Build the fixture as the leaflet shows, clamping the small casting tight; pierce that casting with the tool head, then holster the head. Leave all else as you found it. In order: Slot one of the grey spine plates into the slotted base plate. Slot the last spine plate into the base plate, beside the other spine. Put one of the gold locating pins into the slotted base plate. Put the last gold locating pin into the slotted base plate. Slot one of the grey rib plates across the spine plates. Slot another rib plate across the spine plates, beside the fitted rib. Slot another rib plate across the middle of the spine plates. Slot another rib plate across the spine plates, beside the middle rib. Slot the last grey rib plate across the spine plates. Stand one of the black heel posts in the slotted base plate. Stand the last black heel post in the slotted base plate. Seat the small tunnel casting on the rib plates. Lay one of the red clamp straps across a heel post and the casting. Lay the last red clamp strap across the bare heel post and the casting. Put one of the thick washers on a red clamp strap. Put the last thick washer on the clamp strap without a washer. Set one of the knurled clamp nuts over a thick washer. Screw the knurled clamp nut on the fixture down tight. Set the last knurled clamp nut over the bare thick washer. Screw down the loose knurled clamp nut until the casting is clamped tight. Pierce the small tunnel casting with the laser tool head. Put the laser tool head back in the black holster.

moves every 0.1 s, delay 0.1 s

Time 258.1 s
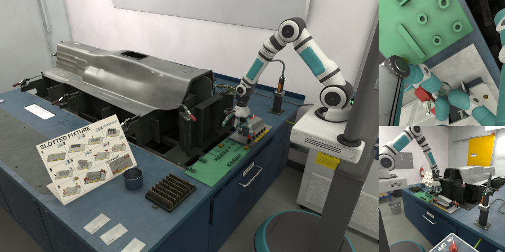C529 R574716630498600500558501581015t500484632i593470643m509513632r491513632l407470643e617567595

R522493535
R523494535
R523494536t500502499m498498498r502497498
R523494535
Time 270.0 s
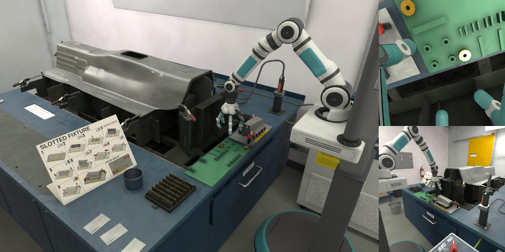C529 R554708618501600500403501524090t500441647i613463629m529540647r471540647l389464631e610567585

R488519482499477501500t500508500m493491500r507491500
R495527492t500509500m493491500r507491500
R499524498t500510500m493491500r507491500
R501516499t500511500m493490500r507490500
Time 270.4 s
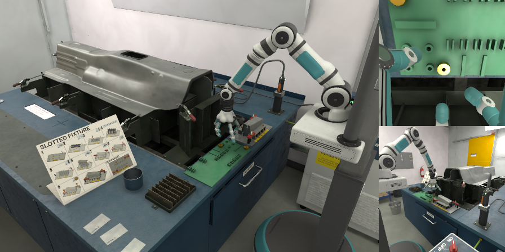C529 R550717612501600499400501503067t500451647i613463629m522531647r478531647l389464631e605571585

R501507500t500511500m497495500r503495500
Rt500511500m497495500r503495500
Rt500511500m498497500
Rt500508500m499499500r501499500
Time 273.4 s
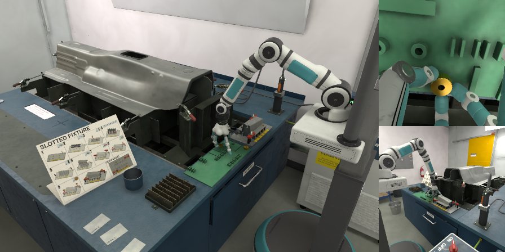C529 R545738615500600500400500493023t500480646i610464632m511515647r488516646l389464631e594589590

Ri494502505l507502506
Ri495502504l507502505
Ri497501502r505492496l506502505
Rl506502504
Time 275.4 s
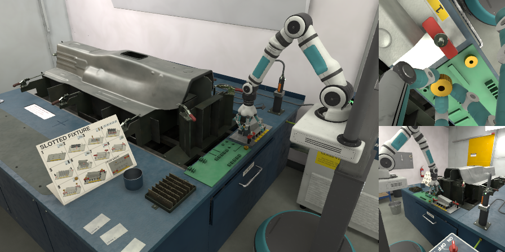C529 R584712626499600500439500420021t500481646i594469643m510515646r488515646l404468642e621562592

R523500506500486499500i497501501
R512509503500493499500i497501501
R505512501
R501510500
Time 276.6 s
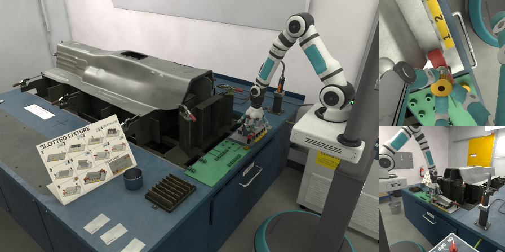C529 R593718629498600502456501410021t500481646i589471645m510515646r488515646l403468642e624563596

hold
hold
hold
R501502500
R501505500
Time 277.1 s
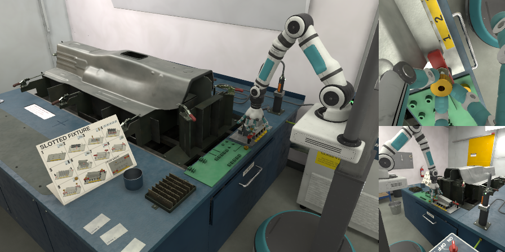C529 R593719629498600502456501410021t500481646i589471645m510515646r488515646l403468642e623564597

R501506500
R501505500
R501503500
hold
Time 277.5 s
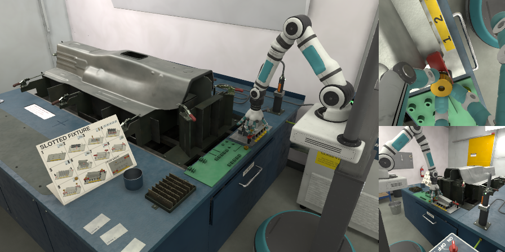C529 R593722629498600502456501410021t500481646i589471645m510515646r488516646l403468642e622565598

hold
Rt500511495m495493496r506492496
Rt500504499m498498499r502497499l499500500
Rt500499500m500501500r499500500
hold
R501500500t500499499m500500499r500500499
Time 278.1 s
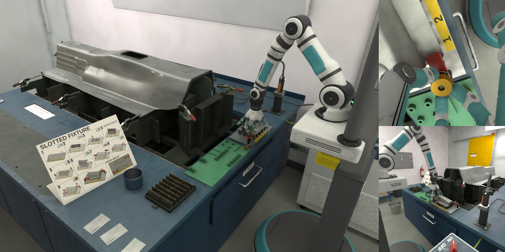C529 R593722629498600502456501410025t500480646i589471645m511516646r487517647l403468642e622565598

Rm501501499r500501499l501500501
Rt500497500i502499499m502503500r499503500l500500501
Rt500496500m503504500r498503500
Rt500497500i503499499m502503500l498499499
Ri511496494m502502500l494498495
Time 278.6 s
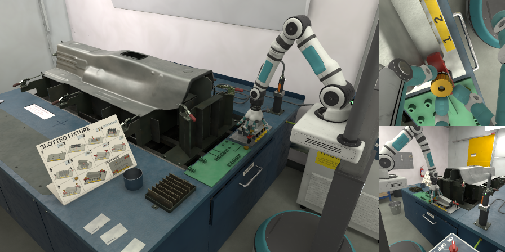C529 R593722629498600502456501410031t500476646i590471644m513519646r486519646l403469642e622565598

Rt500499500i516495490l488496491
R501495500i515495490m501501501l491497493
R501491500499500500500i512496491l491497492
R501490500498500499500i507498494l494498494
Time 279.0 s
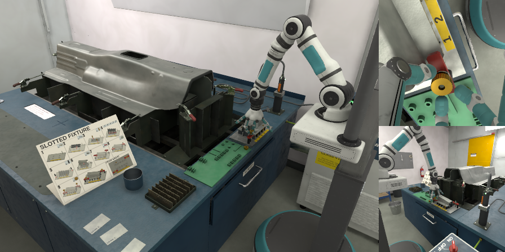C529 R593721629498600502456501410034t500475646i607465635m515521646r485520646l393465635e622565598

R500490500499497499500i504499496
R500494500500482499500l497499497
R501498500500465500500i504499496
R501499500500457500500i504499496
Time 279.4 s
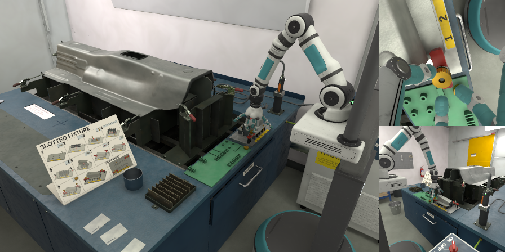C529 R592718629499600501481500402034t500475646i609465633m515521647r485520646l388463629e624563596

R501499500500456500500
R501499500500456500500
R501500500500459500500t500499501
R501500500500474500500
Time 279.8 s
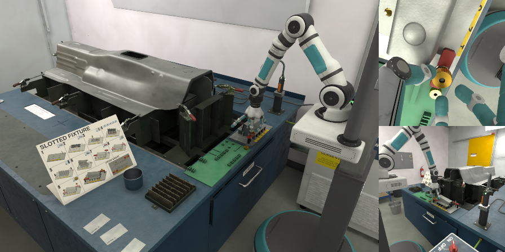C529 R592717629499600500538500407034t500475646i609465633m515521647r485520646l388463629e624563596

R501499500500490500500
hold
hold
Rt500502500i504498496m499498500r501500501
Rt500506500m497495500r503497501
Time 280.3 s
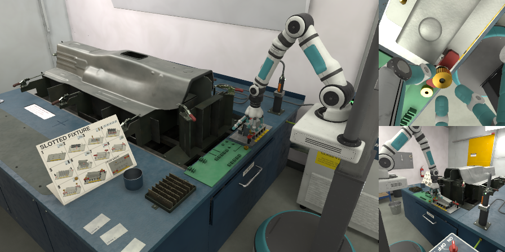C529 R592718629499600500552500415034t500475647i609465633m515521647r485520646l388463629e624563597

Rt500509500m495493500r505494500
Rt500510500i503499497m494491500r506491500
Rt500506500m497495500r503495500
Rt500504499m497495499r503495499
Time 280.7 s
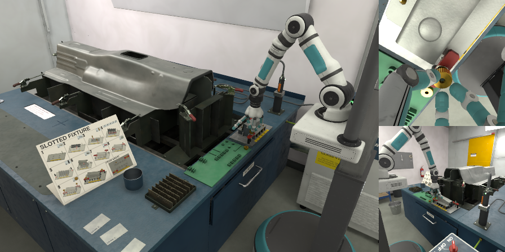C529 R592718629499600500552500415017t500485647i610464632m510514647r490514647l388463629e624563597

Rt500506497i502500498m496495497r503495497l501500501
Rt500501500i503499497m499499500r501498500l499500500
R501500499t500502499i502499498m498498499r502498499l500500501
R501504499t500506497i500500499m496496497r504495497l504502504
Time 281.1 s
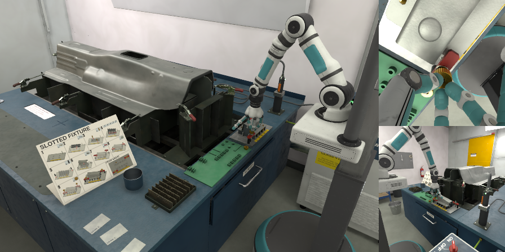C529 R592718629499600500552500415008t500489646i610464632m508510646r492510646l387463629e624563597

R501507500t500499501i504499497m500500501r501500501l501500500
R501505500r500501501l498499498
Ri503499497m501503502r499503502l497499498
Rt500496502i503499497m501504502r499504502l496499496
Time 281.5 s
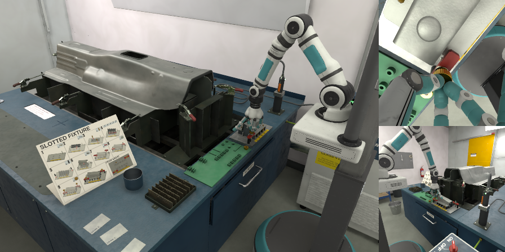C529 R592719628499600500552500415003t500491645i611464631m506507645r493507645l389464631e623564597

Rt500495502
Rt500494503m502505503r499505503
Rt500494503r498505503
R501504500500504500500t500494503m502505503r498506503
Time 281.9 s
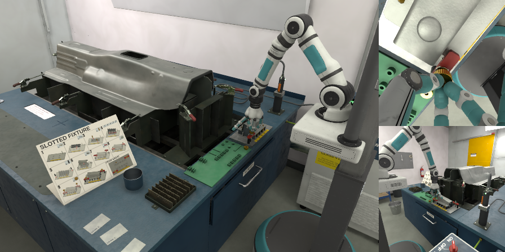C529 R592719628499600500552500415004t500490645i611464631m506508645r494508645l387463629e623564597

R501505500500521500500t500494503m502506503r498506503
R502505500500540500500t500493503
R502505500500550500500t500493504m502506504r497506504
R502505500500552500500t500492504m503507504r497507504
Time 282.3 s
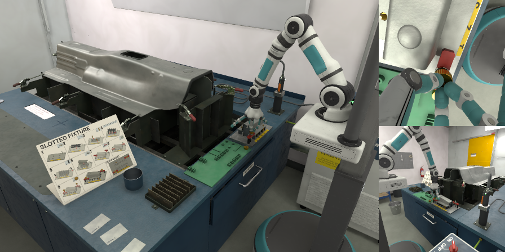C529 R592719629499600500505500400005t500489645i611464631m507508645r494508646l387463629e623564597

R501505500500552500500
R501505499499552500500m503507504
R501505499499552501500t500492504m503508504r496507504
R502505499500552500500r496507504
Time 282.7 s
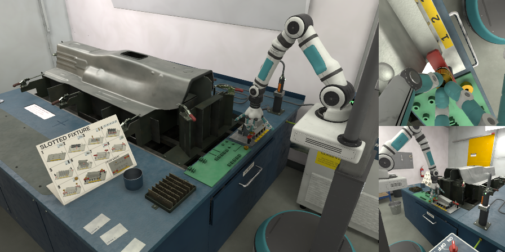C529 R592719629499600500442500419006t500489646i612464630m507508646r494509646l387463629e623564597

R502505499500552500500t500492504r496507504
R501505499499552500500m502509504
R501505499499552501500t500492504r496507504
R501505499499552501500
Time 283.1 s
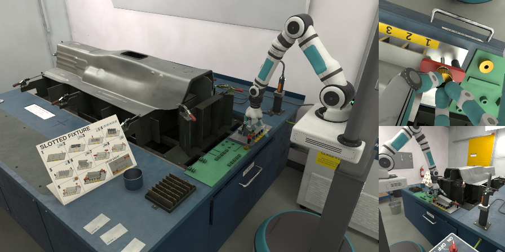C529 R592718629499600501400499492008t500488646i612464630m508509647r493510647l387463629e623564597

R501506499499552500500r496507503
R501506499499552500500t500492503m502509503r496507503
R501506499500552500500
R501505499500552500500r496507503
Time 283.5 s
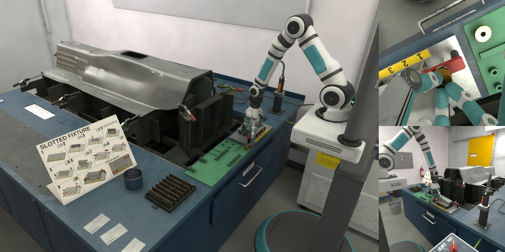C529 R592719629500600500417499556009t500488646i612464630m507510647r493510647l387463629e623564597

R501505499499552501500
R501505499499552501500
R501505499499552500500t500492504m503507504
R501505499500552500500
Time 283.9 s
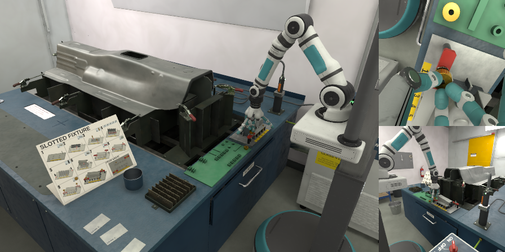C529 R593719629499600500479500598010t500487646i612464630m507511646r492510646l387463629e623564597

R501505500500552500500
R501505500499552501500t500504499
R501505500499552501500t500507497r498506504
R501505499499552500500m504507504
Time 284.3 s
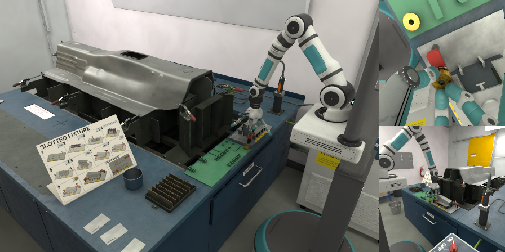C529 R592719629499600501553500585013t500482649i612464630m506511647r492511646l387463629e623564597

R501505499499552500500t500504498
R501505500500552501500m504506503
R502506500500552501500r497505503
R501506500499552501500
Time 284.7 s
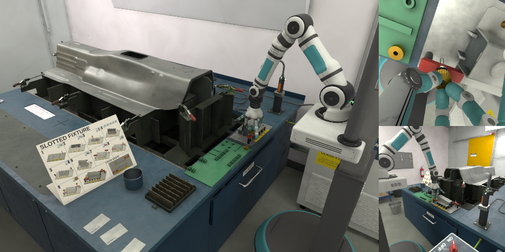C529 R592718629500600501597500524010t500488647i612464630m507511647r493511647l387463629e623564597

R501505500499552501500r497504503
R501505500500539500500
R501505499500518500500m503505503
hold
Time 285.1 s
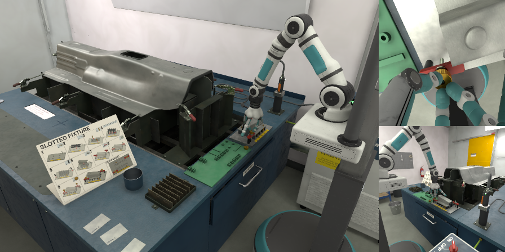C529 R592719629500600500592500462010t500488647i612464630m508511647r493511647l387463629e623564597

Rm503505502r496503502
hold
R501502500m502505502
R502498500
R502496500500487501500m502504502r496502502
R501497499500466501500m500499500
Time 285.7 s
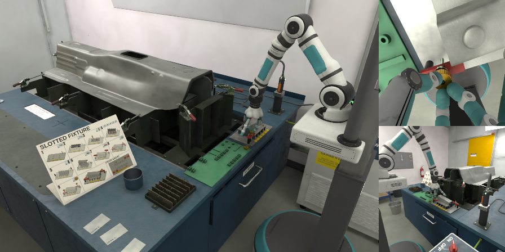C529 R592718629500600500592500462013t500488647i612464630m509514648r492512648l387463629e623564597

R501498499501453500500m498496498r502498499
R501499500501449500500m498495498r503497498
R501499500500449500500
R501499500500449500500
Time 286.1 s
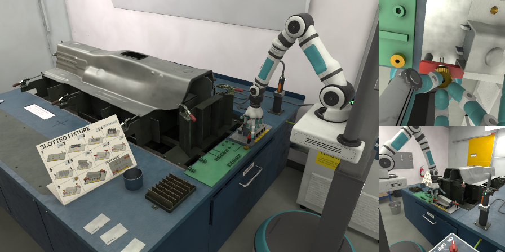C529 R592718629499600501598500522012t500488647i612464630m508512647r491512648l387463629e624563596

R501500500500449500500
R501500500501449500500
R501499500501449500500
R501499500500449500500
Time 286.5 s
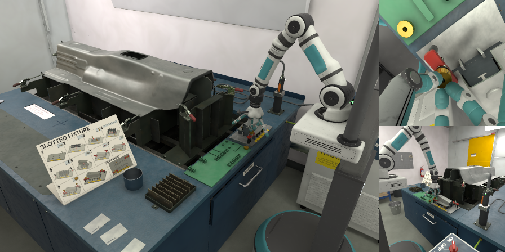C529 R592718629499600501547500588009t500488647i612464630m508510647r492511647l387463629e624563596

R501500500500449500500
R501500500500449500500
R501499500500448499500
R501499500501448500500
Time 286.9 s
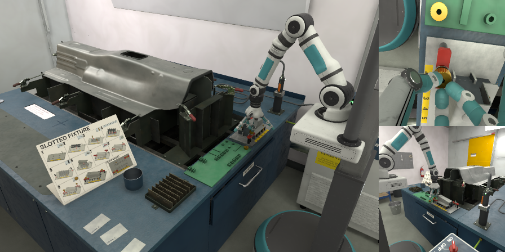C529 R592718629499600500472500596009t500488647i612464630m508510647r492511647l387463629e624563597

R501500500501449500500
R501500500500449500500
R501499500500449500500
R501499500500449500500
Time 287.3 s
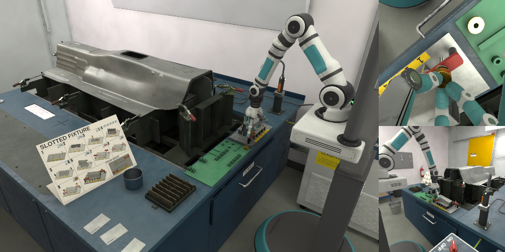C529 R592718629499600500413499549009t500488647i612464630m508510647r492511647l387463629e624563597

R501499499501449500500
R501500499501449500500
R501499500501449499500
R501499500500449499500
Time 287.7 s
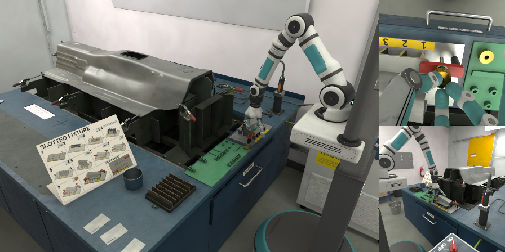C529 R592718628499600500401499485009t500488647i612464630m508510647r492511647l387463629e624563596

R501499500500449500500
R501500500500449500500
R501500500501449500500
R501499500501448500500
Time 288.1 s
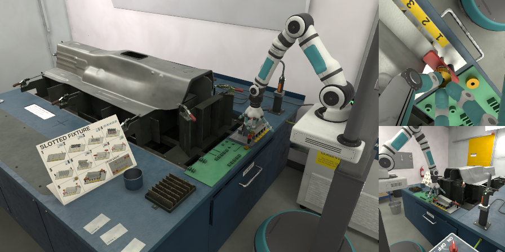C529 R592718629500600500448500415009t500488647i612464630m508510647r492511647l387463629e624563597

R501499499500449500500
R501499499500449500500
R501500500500449500500
R501501500500455500500
